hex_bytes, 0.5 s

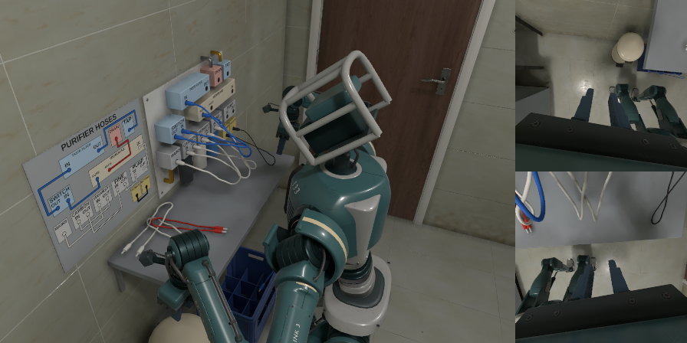R 92 711 1214, -16 99 5, 24 -1 97, 28. L -157 717 529, -17 98 10, 51 0 86, 28. Base. Camera 1763, 1 56 83, 100 -1 0

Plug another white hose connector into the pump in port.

800800800800800800BEE800800800800800800BEE800A6D7FE
